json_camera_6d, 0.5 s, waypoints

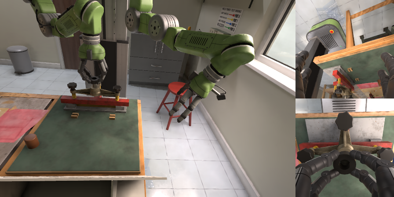R -225 -83 649, -13 82 56, 99 6 13, 17, tips 19 -17 145, 18 16 145, -18 16 145, -18 -16 145. L 122 23 583, -51 62 59, -34 49 -80, 126, tips 19 74 146, 18 -74 147, -18 -74 146, -18 74 146. Base. Camera 487, 12 -83 -55
{"right": {"position": [-0.225, -0.083, 0.649], "rotation": [-0.074, -0.568, 0.819, 0.989, 0.062, 0.133], "gripper": 0.017, "thumb": [0.019, -0.017, 0.145], "index": [0.018, 0.016, 0.145], "middle": [-0.018, 0.016, 0.145], "ring": [-0.018, -0.016, 0.145]}, "left": {"position": [0.122, 0.023, 0.583], "rotation": [0.788, 0.615, 0.039, -0.340, 0.487, -0.805], "gripper": 0.126, "thumb": [0.019, 0.074, 0.146], "index": [0.018, -0.074, 0.147], "middle": [-0.018, -0.074, 0.146], "ring": [-0.018, 0.074, 0.146]}, "base": [0.000, 0.000, 0.000]}

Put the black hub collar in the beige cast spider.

{"right": {"position": [-0.225, -0.082, 0.649], "rotation": [-0.074, -0.569, 0.819, 0.989, 0.063, 0.133], "gripper": 0.002, "thumb": [0.018, -0.004, 0.140], "index": [0.020, -0.001, 0.138], "middle": [-0.016, -0.002, 0.137], "ring": [-0.016, 0.000, 0.139]}, "left": {"position": [0.122, 0.023, 0.583], "rotation": [0.788, 0.615, 0.039, -0.340, 0.487, -0.805], "gripper": 0.126, "thumb": [0.019, 0.074, 0.146], "index": [0.018, -0.074, 0.146], "middle": [-0.018, -0.074, 0.146], "ring": [-0.018, 0.074, 0.146]}, "base": [0.000, 0.000, 0.000]}
